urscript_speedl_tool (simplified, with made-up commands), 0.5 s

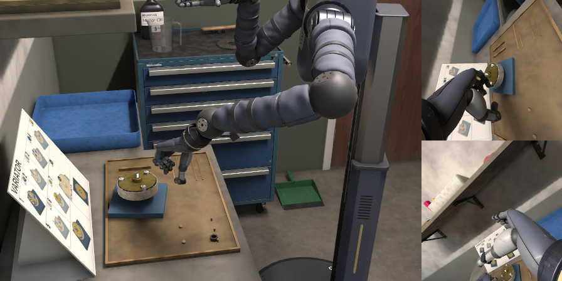R -36 350 1509, -32 11 -94, -94 -19 30, 96, tips 15 -12 123, 21 106 124, 4 106 125, -13 107 122, -28 104 102. L -109 735 1166, -31 92 -23, 59 0 -81, 24, tips 17 -18 108, 17 -71 108, 6 -44 74, -10 -41 66, -21 -39 60. Camera 1769, 0 47 88, 100 0 0

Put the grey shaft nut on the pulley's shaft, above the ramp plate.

right: speedl(in_tool([0.000, 0.000, 0.000, 0.00, 0.00, 0.00]), a=5)
right: rq_move(0)
right: set_thumb([0.000, 0.000, 0.000])
right: set_index([0.000, 0.000, 0.000])
right: set_middle([0.000, 0.000, 0.000])
right: set_ring([0.000, 0.000, 0.000])
right: set_little([0.000, 0.000, 0.000])
left: speedl(in_tool([0.045, 0.110, 0.040, -0.26, 0.30, -0.88]), a=5)
left: rq_move(208)
left: set_thumb([-0.002, 0.001, -0.001])
left: set_index([0.000, 0.002, 0.000])
left: set_middle([0.000, 0.000, 0.000])
left: set_ring([0.000, 0.000, 0.000])
left: set_little([0.000, 0.000, 0.000])
